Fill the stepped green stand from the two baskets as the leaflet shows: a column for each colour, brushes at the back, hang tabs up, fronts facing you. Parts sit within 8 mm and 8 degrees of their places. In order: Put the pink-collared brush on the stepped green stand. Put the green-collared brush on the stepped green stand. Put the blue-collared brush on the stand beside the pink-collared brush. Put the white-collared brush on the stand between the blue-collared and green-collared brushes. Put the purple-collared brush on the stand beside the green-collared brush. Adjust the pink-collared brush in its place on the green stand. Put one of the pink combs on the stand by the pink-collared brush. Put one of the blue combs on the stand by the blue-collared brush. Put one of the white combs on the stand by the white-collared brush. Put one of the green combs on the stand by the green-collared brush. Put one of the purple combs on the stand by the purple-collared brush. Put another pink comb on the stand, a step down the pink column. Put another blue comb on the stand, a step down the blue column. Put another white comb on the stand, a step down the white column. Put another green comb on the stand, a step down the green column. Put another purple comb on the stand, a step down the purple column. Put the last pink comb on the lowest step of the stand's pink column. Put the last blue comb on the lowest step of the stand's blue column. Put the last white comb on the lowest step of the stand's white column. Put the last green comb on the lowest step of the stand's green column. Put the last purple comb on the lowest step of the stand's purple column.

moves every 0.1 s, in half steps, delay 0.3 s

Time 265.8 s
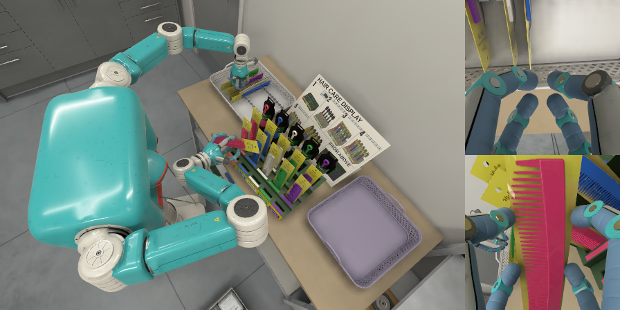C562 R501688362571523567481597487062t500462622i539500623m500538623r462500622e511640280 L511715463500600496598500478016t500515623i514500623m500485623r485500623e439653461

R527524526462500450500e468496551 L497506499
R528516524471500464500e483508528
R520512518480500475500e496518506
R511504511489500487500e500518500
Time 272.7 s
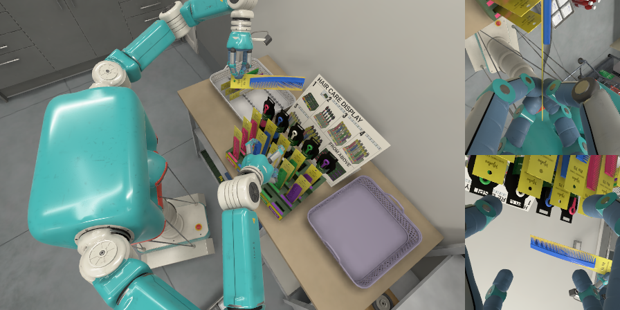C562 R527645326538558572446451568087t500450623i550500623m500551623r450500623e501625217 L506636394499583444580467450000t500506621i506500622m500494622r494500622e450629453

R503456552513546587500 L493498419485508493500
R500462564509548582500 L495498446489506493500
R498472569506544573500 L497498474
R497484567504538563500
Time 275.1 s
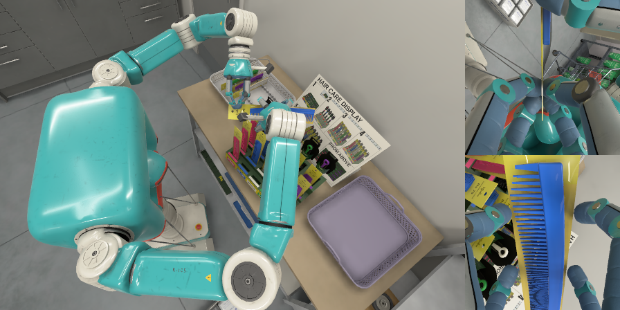C562 R531637357506570571573448544070t500458623i542500623m500543623r458500623e510617251 L504635364499571430570450449000t500506621i506500622m500494622r494500622e460634444

Rt500516497i480500495m500480495r519500495 L498496501t500501500i501500500m500499500r499500500
Rt500524494i468500489m500468489r532500489 L499494503t500502500i502500500m500498500r498500500
R498498494t500524493i466500487m500466488r534500487 L498492505t500503499i503500499m500497499r497500499
R495500476499500498500 L498478518t500503499i503500499m500497499r497500499
R495506457499496492500m500470489r531500488 L498470539t500503499r498500499
R489518459499480468500i468500488 L499486565506496504500t500501500
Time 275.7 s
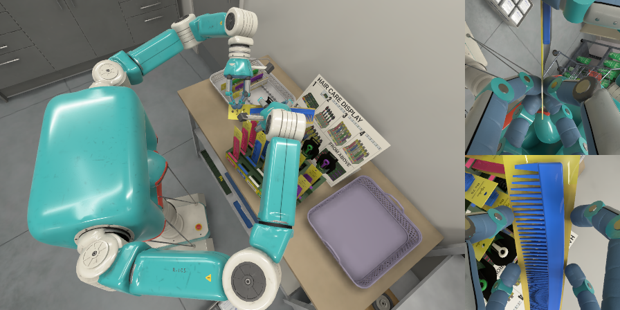C562 R531637357506570571573448544064t500461623i539500623m500539622r462500623e510617251 L505635364499571430570450449003t500508622i509500623m500492623r492500623e460634444

R483532472498464443500 L498516586513492506500t500502501i503500501m500497501r497500500
R481542488494454426500 L500550598518490508500t500502501m500497501r497500501
R480546497491450418500e496506478 L500574598521488509500t500502501i503500501m500497501
R478544500487450413500 L501586594521486511500i502500501
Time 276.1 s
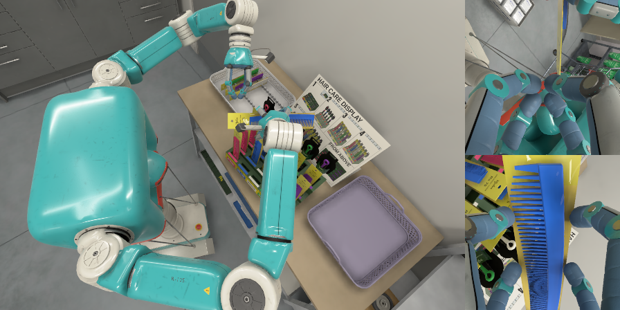C562 R531640351510570571565441549062t500462623i538500623m500537622r463500623e510618244 L505631372499572431571452449009t500512621i511500622m500489622r489500622e458632447

R477544500482452413500 L501586594522486509500t500501501
R477544500479454414500 L501586594522486509500
R478546500476456413500 L501586594522486509500
R480546499473456412500 L501586594522486509500
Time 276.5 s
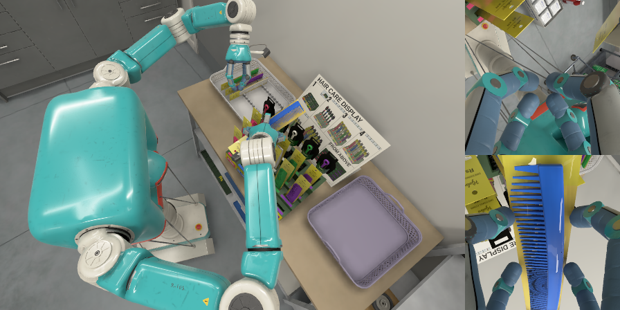C562 R527650349525565572501425566062t500462623i538500623m500537622r463500623e509620239 L505646393499581442579464450014t500514623i514500623m500486623r486500623e449636455

R480544499472458412500 L502586596524486506500
R478544500468462414500 L502586596523484504500
R479544501463464413500 L501586594523484504500
R479544501461466412500e507498542 L501586594523484504500
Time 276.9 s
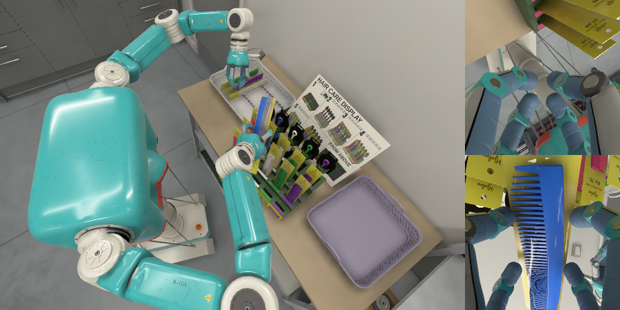C562 R523660349540557572438459567062t500462623i538500623m500537622r463500623e510622239 L506665414499589455586478454015t500514623i514500623m500486623r486500623e441640460

R479546501460470415500 L501586594521484505500
R478546500457472414500 L500586596523484504500
R481544501455476414500 L501586594522484502500
R481544501451478416500 L503586593522484502500
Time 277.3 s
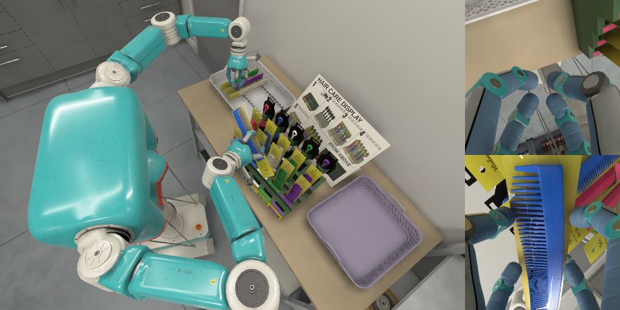C562 R519670350554546571416526547062t500462623i538500623m500537622r463500623e511624246 L507685435500596471591488461015t500514623i514500623m500486623r486500623e436644463

R479546501450482416500e492500599 L502586591522484500500
R481546501448486417500e483500613 L502586578521484499500
R481546501446488418500e475508616 L499582560517486500500
R492542507446492424500 L497568533513492500500
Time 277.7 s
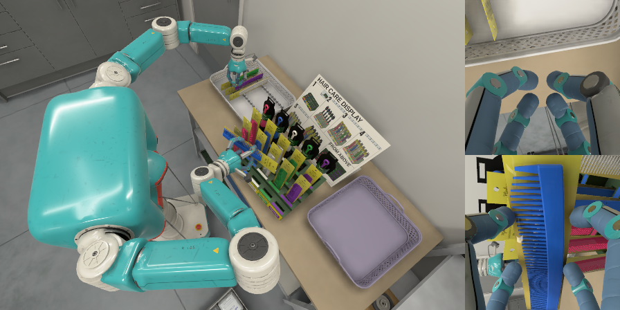C562 R515681350565532569446583512062t500462623i538500623m500537622r463500623e512624261 L507704456499599486596497471015t500514623i514500623m500486623r486500623e435650463

R507538512449496432500 L498550511508496499500
R521530522456498440500 L500526500
R529522527464500449500
R526514524471500464500
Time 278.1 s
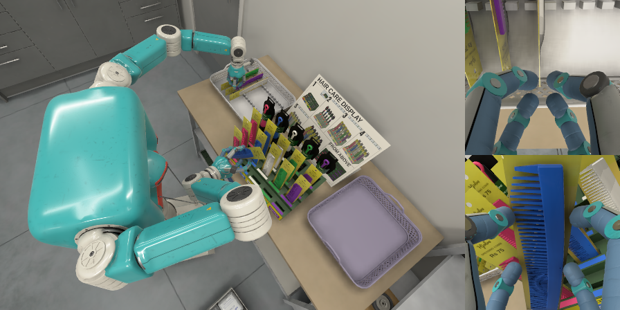C562 R512690351573517566504596472062t500462623i538500623m500537622r463500623e507625284 L507722470500600498598500480015t500514623i514500623m500486623r486500623e437656461

R519510516480502475500
R510506509489502487500
R503500503496500495500 L497496499
hold
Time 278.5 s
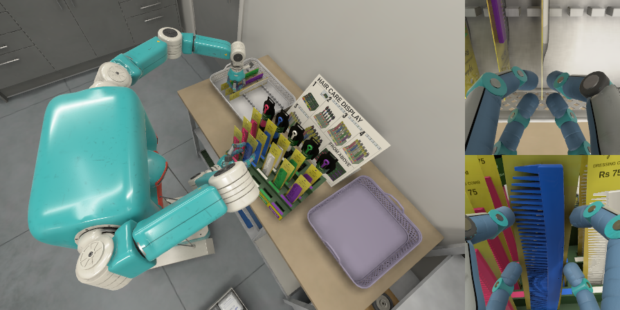C562 R518696356577506563538576447062t500462623i538500623m500537622r463500623e501628298 L508726470500600500598500481015t500514623i514500623m500486623r486500623e437658461

hold
R497498499
R497500497499500503500 L497502499
R494500496498500505500 L497506497
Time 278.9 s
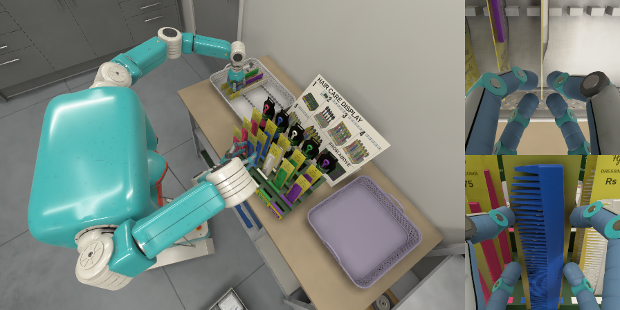C562 R520697357578504563542570443062t500462623i538500623m500537622r463500623e500629300 L507726470500600500598500481015t500514623i514500623m500486623r486500623e437658461

R495498498498502505500 L494506496
R495498498498502505500 L494506496
R495500498497500503500 L495506498
R497500497497500503500 L495506498
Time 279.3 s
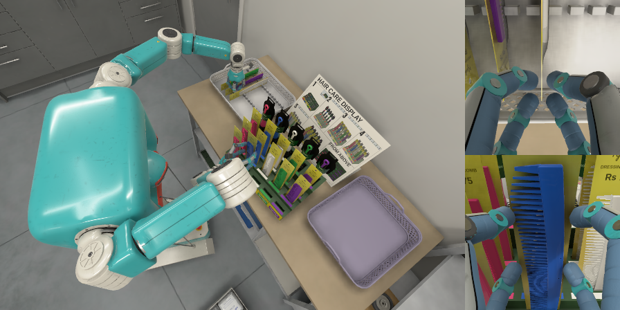C562 R519697356578507563540571442062t500462623i538500623m500537622r463500623e500628300 L507727470500600500598500481015t500514623i514500623m500486623r486500623e437658461

R496500495496500506500 L494506496
L494508496
R495502498499500503500 L495508498
R497506499 L495506498
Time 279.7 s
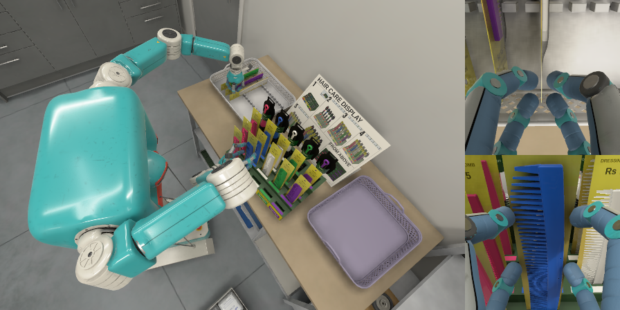C562 R519698356578511562538571440062t500462623i538500623m500537622r463500623e501628299 L506729469500600500598500481015t500514623i514500623m500486623r486500623e436659461

R498508501 L497506497
R498506501 L497506499
R497506499 L496506500
R499508498 L495506498
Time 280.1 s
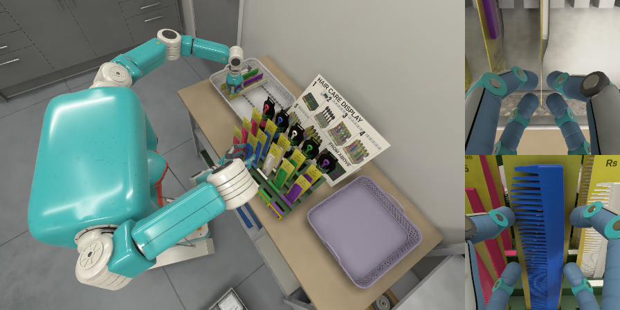C562 R518699356578513562536571440062t500462623i538500623m500537622r463500623e501627299 L506731469500600500598500481015t500514623i514500623m500486623r486500623e436660461

R499510498 L495506498
R497508499 L495506498
R498506501 L495506498
R498506501 L497508497
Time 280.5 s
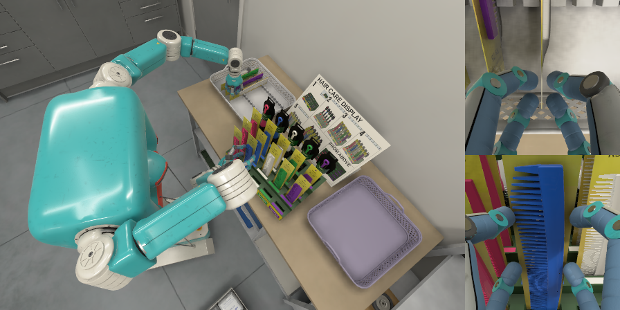C562 R518701356577513562536571440062t500462623i538500623m500537622r463500623e501629299 L505733468500600500598500481015t500514623i514500623m500486623r486500623e435661461

R497508499 L497508497
R497508499 L497506497
R497508499
R497506499
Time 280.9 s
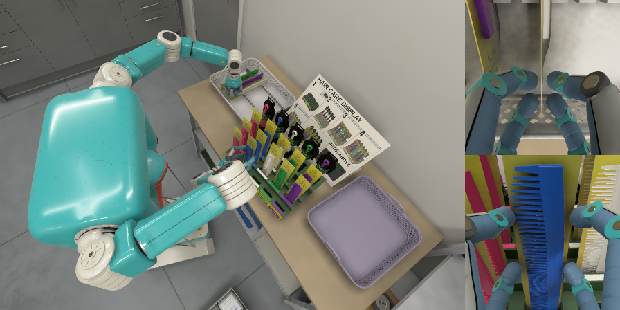C562 R518703356577513562536571440062t500462623i538500623m500537622r463500623e501632299 L504735468500600500598500481015t500514623i514500623m500486623r486500623e435662461

hold
hold
hold
R500512500 L498494501501502502500
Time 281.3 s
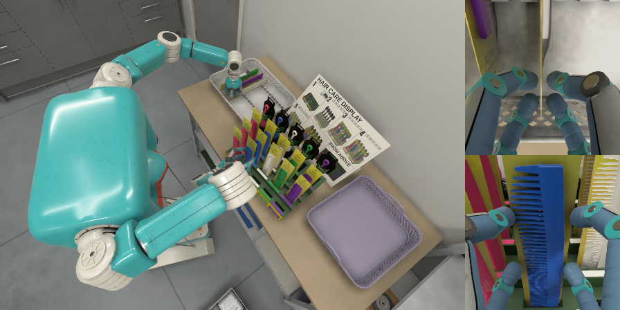C562 R518705356578513562537571440062t500462623i538500623m500537622r463500623e501634300 L504736468500600500598500481015t500514623i514500623m500486623r486500623e435662461

R500524500497502499500 L499492503t500495500i496500500m500503500r504500500
R498526501 Li495500500m500504500r505500500
R498518501t500518495i475499492m501477493r524499492 Lt500494500i495500500m500504500r505500500
R497510499t500506499i491500499m500492499r508500499 Lt500494500i495500500m500505500r506500500
R499502498t500499500i501500500m500501500r499500500 Lt500495500i495500500m500505500r506500500
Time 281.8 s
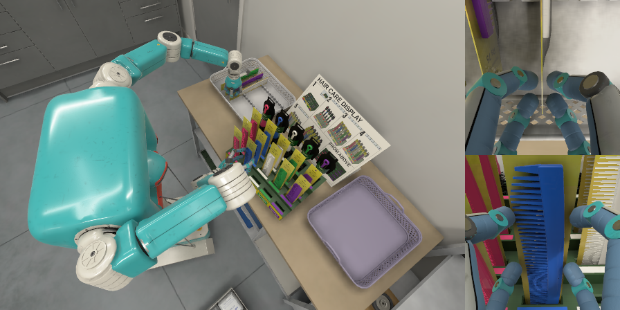C562 R518708356578513561536571439062t500462623i538500623m500537622r463500623e501637300 L504735468499600500598501480014t500514623i514500623m500486623r486500623e435662461

Rt500498500i502500500m500502500r498500500 Lt500499500i499500500m500505500r506500500
Rt500497500i503500500m500504500r496500500 L498498501t500494497i493500496m500506497r507500496
Rt500497500i503500500m500505500r495500500 Lt500486491i481500488m500518488r519500487
R495498498t500492500i509500500m500509500r490500500 L500494500t500478484i472500478m500527478r528500476
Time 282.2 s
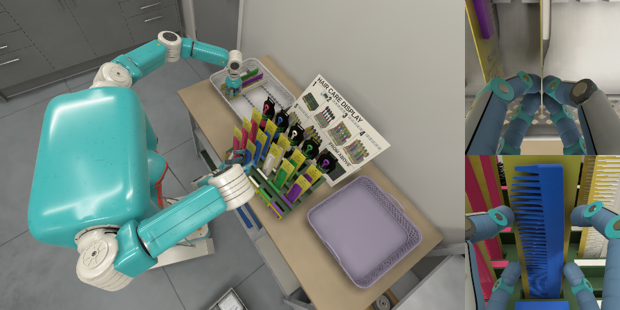C562 R518711356578513561536570439063t500460623i539500623m500537623r463500623e501639301 L504735468499600500598501480004t500508624i509500624m500490624r491500624e435662461

R479496484t500492500m500508500 L500474500t500477483i471500476m500528476r530500475
R463492469503500503500t500497500i503500500m500504500r496500500 L498448501t500479484i472500477m500527478r528500476
R460470457512500515500t500497500i504500500m500505500r495500500e509480484 L497426499e495482508
R468446454524502530500 L499408496r528500477e490452512
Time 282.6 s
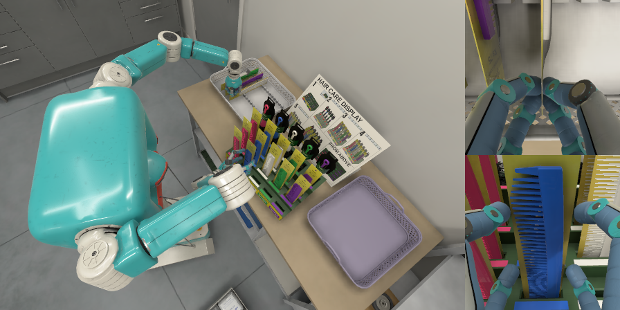C562 R518712356578513561536570439073t500456623i544500623m500542623r458500623e501639301 L504735468499600500598501480000t500506623i507500622m500493622r494500623e435662461

R490430461540506549500 L498388490497502499500
R510426469552508564500i501500500 L500370483494504500500
R520424473554510570500 L502366465490508502500
R521426475553512572500 L501372451487510500500
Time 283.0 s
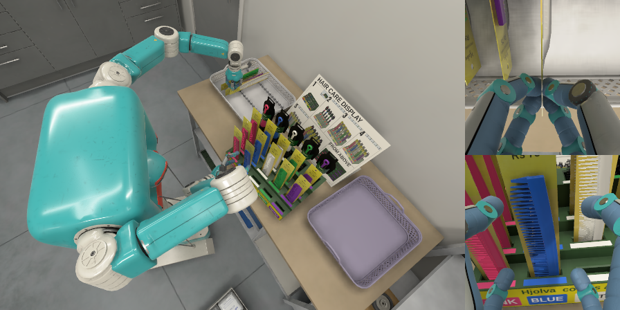C562 R511706348577516562527579445085t500450623i550500623m500549623r451500623e503635297 L504721468499600500598501480000t500506623i506500622m500494622r494500623e434655463

R521424475553516574500e511452364 L498378437485512499500
R520426473551520573500e499458366 L497384424480514499500
R520426473549522574500e485464375 L500390419478516498500
R522428473547522574500e475466381 L500394419478516498500
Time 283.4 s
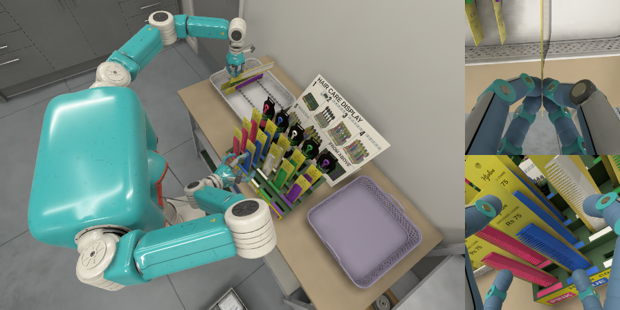C562 R514691342570529565479596480087t500449623i551500623m500550623r450500623e511623270 L505694461499600494597499475000t500506623i506500622m500494622r494500623e433643464

R522426475545524575500e466466393 L499394417478516498500
R521426475541528576500e461468408 L499396413477516496500
R522426473539530575500e456466422 L500400408476516494500e525464482
R522428473537532576500 L498408403476516494500e523460481
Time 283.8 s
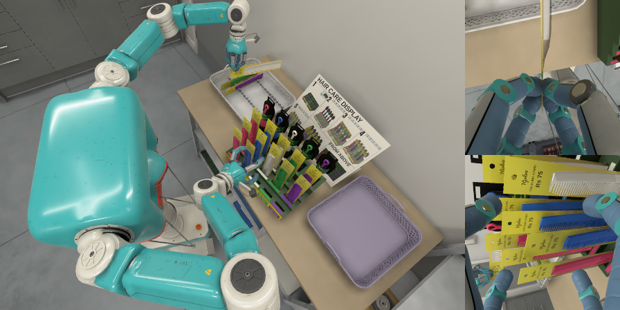C562 R519676336561541568431569521087t500449623i551500623m500550623r450500623e508614243 L505670444499598479593493465000t500506623i506500622m500494622r494500623e435636463

R522430473535534577500 L499418394476518494500i472501478r527501478
R521430475531534576500 L499432389476516492500
R519434478527534571500e456450478 L500448391476514492500
R517438483525534566500e470470483 L498460396478514493500
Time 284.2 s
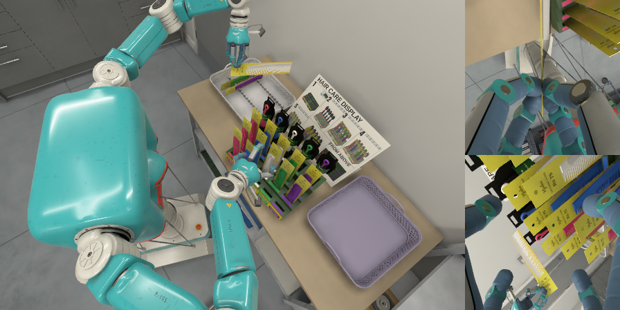C562 R524661330550552569415512552087t500449623i551500623m500550623r450500623e499607225 L505649424499593463588483456000t500506623i506500622m500494622r494500623e441628459

R515440488523536568500e493504486 L496472393478514491500
R516440496522540577500e507512495 L499482379477514489500
R511442513521544584500e513500519 L501490376478512491500t500479484i472501477r527501478
R506448534519546585500e517488541 L499494383479512491500i472501477r527501478
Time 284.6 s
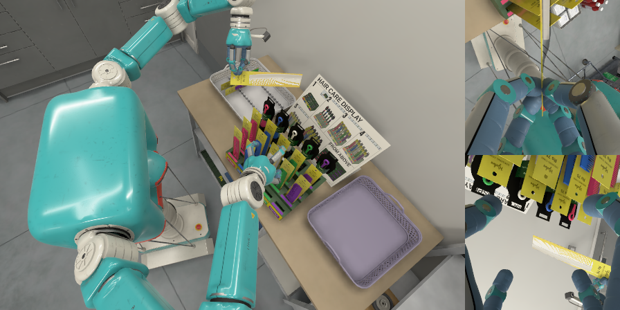C562 R528646325539559571439459568087t500449623i551500623m500550623r450500623e490598219 L505637400499585448581471450000t500506623i506500622m500494622r494500623e448626454

R502452551516548584500e519482557 L496498403481510490500i472501477r527501478
R499458560511548581500 L497498429486506492500i472501477r527501478
R497468565508546574500 L497498458492504496500i472501477r527501478
R497480567505540564500 L498498484i472501477r527501478
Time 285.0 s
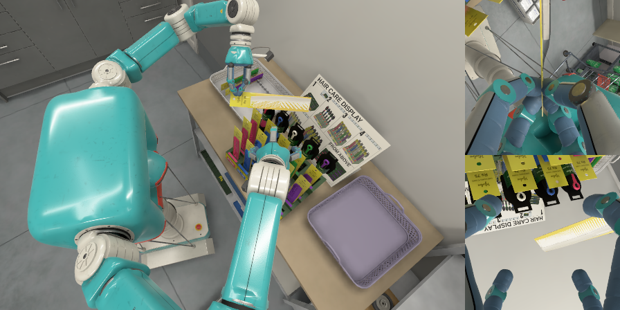C562 R531635328524566571498427568087t500449623i551500623m500550623r450500623e492599222 L505635374498576435574457448000t500506623i506500622m500494622r494500623e456629448

R499494560503530548500 L499496496497500499500i472501477r527502478
R499508549502520529500e512496549 L498496501i472502478r527502479
R499514530501510515500e506498532 Li472502478r527502479
R499506513 Li472502478r527502479
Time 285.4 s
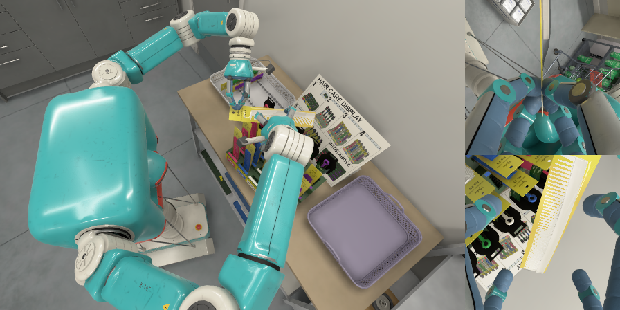C562 R531628342509570571558439553087t500449623i551500623m500550623r450500623e497595238 L505635363498572430570452448000t500506623i506500622m500494622r494500623e460631444

Li472502478r527502479
Li472502478r527502479
Li472502477r527502479
R498506507500502500500 Li472502477r527502479
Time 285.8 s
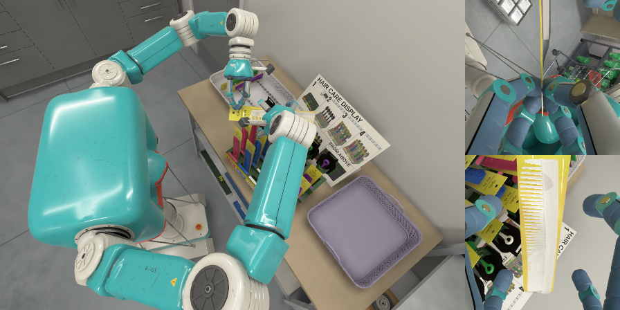C562 R532630349505571571572448546087t500449623i551500623m500550623r450500623e498595245 L505635363499571430570451449000t500506623i506500622m500494622r494500623e460631445

R504522522500504504500 Li472502478m499527478r526502479
R505534530500504506500 Li472502478m499527478r526502479
R503532531 Li472502477m499527478r526502479
R500522523t500506500i495500500m500494500r506500500 Li472502477m499527478r526502479
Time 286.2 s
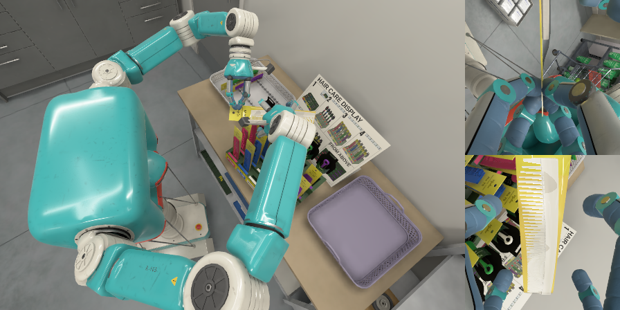C562 R532632350506570571572448546087t500449623i551500623m500550623r450500623e498595246 L505635363499571430570451449000t500506623i506500622m500494622r494500623e460631445

R498508511 Li472502477m499527478r526502479
Ri495500500 Li472502477m499527478r526502479
R497498499t500504500i495500500m500495500r505500500 Li472502478m499527478r526502480
Rt500504500i495500500m500495500r505500500 Li472502478m499527478r526502480
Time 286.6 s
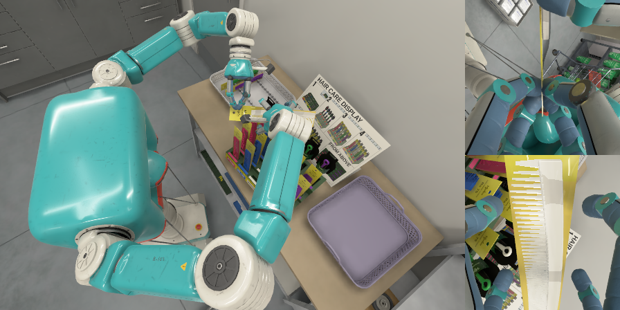C562 R533638356505571571574450545082t500452623i549500623m500548623r452500623e501598252 L505635363499571430570451449000t500506623i506500622m500494622r494500623e460631445

Rt500505500i495500500m500495500r505500500 Li472502478m499527478r526502480
Rt500505500i495500500m500495500r505500500 Li472502478m499527478r526502480
Rt500505500i495500500m500500501r501500500 Li472502478m499527478r526502480
Ri494500499m500495499r505500499 Lt500488493i485501490m499515490r514501491
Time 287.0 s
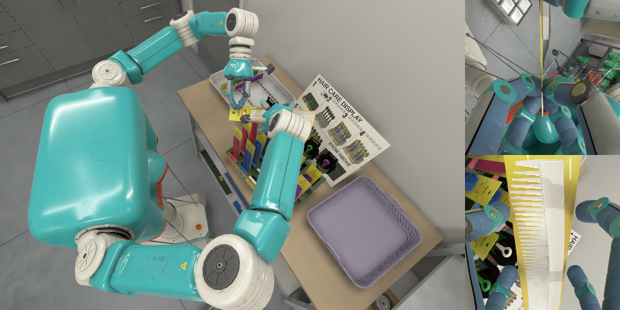C562 R533638356505571571574450545071t500458623i543500623m500542623r458500623e501598252 L505635363499571430570451449000t500506623i506500622m500494622r494500623e460631445

Rt500512497i481500496m500480496r519500496 L498496501t500501500i499500500m500501500r501500500
Rt500521494i469500490m500468489r531500490 Lt500501500i501500500m500499500r499500500
Rt500524492i466500487m500466487r533500488 L499494503t500502500i502500500m500498500r498500500
R493498488m500469489r531500489 L498486511t500503499i503500499m500497499r497500499
R486502463 L498472529t500506499i506500499m500494499r494500499
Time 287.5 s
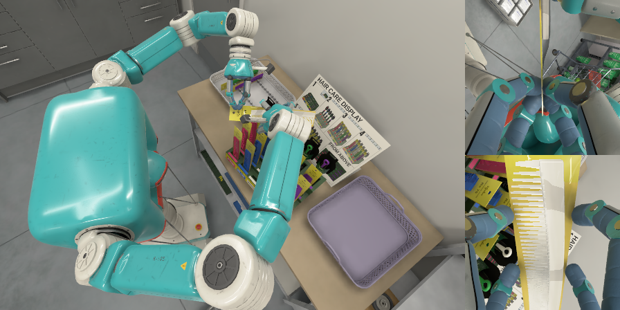C562 R533638356505571571574450545064t500461623i539500623m500539623r461500622e501598252 L505635363499571430570451449002t500507623i508500623m500492623r493500624e460631445

R479508433500496496500i468500488e487494432 L496474553504498500500t500506499i505500500m500495500r495500498
R472516408500490487500e478498408 L493494577508496504500t500504500m500496501r496500500
R469526411498478467500e474504407 L491526595514492508500i502500501
R475538433497462439500e476508426 L492554603518490508500r499500501
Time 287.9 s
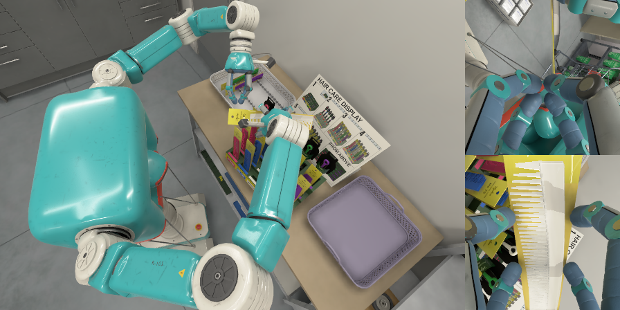C562 R531639351506570571574449545061t500462623i538500623m500537623r463500623e501598248 L505631368499571430570451449010t500512623i512500622m500489622r488500623e459630445

R482542462493450419500e481500456 L490572604520488508500
R488542485490446410500e486490486 L490578604521488509500
R491536499487450415500e488478507 L488570594518488508500
R494530502486460428500e488470519 L491556578515490505500
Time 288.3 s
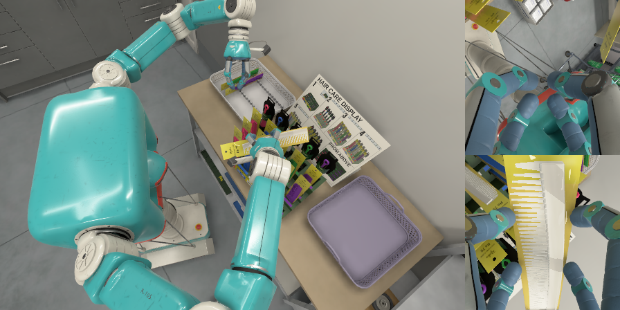C562 R526646335514569571543431558061t500462623i538500623m500537623r463500623e495598230 L504639389499578438576460449016t500515623i514500623m500486623r485500623e450631453

R496526500488468438500e502496510 L492548565515492505500
R496526500485466437500e526542488 L493550567515492505500
R497532497478462423500e537566484 L494562581517490504500
R497536499473458410500 L493572595517488506500
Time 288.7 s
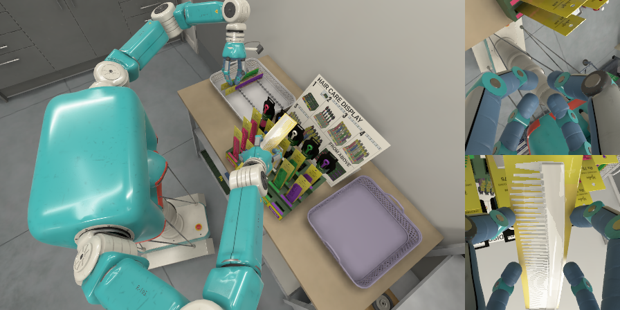C562 R525654334529563572478431569061t500462623i538500623m500537623r463500623e493594230 L502654408500585448582471451016t500515623i514500623m500486623r485500623e440634460

R494538502468456403500 L490576604519486506500
R494538502464458403500 L488576605521486505500
R494540500460460404500m501469488 L489576602521486505500
R494540502458464405500 L491578602521484505500
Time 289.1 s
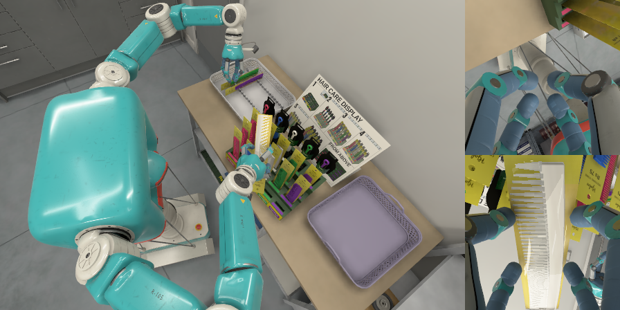C562 R525662334543555572428473564061t500462623i538500623m500537623r463500623e498604228 L501669427499591459587480455016t500515623i514500623m500486623r485500623e433637464

R494540502454468406500e524512559 L490578604520484503500
R494540502450472407500e521506573 L490576604520486503500
R494540502448476406500e520508587 L489576602520486503500
R494542500446480407500e517514598 L490578600520484501500
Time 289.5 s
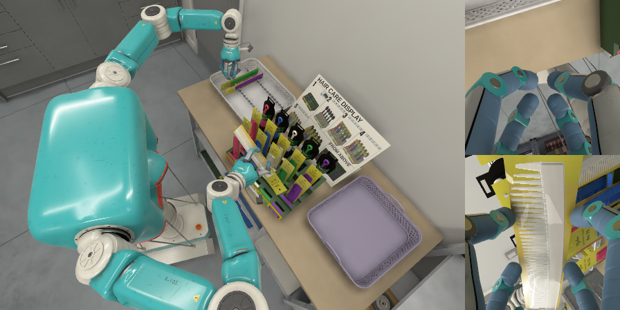C562 R524671334557542570420548537061t500462623i538500623m500537623r463500623e504610235 L499686450500596473592490463016t500515623i514500623m500486623r485500623e427640466

R496542500442484408500e512516611 L489578602520484501500
R494542500440488409500e508532608 L490578600520486501500
R494540502439490410500e513564574 L491578584519488499500
R502542506439496416500e520590535 L493574560517488500500
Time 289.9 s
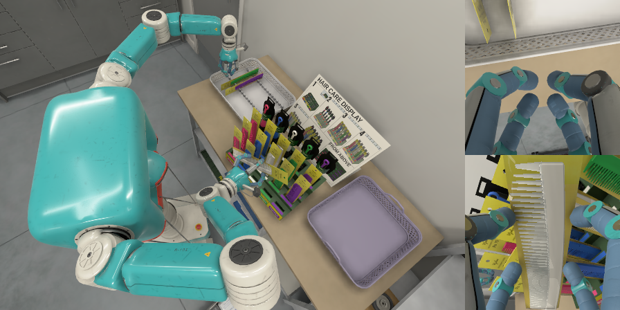C562 R523681335569526568469595495061t500462623i538500623m500537623r463500623e508612253 L497703472500599487596496472016t500515623i514500623m500486623r485500623e426645467

R519544516449500432500e517592517 L496562529511492500500
R532542529465500451500e511576511 L499544509506496500500
R536532534482500475500e504548511 L498522501
R531518527i468499488m501469487r530499488
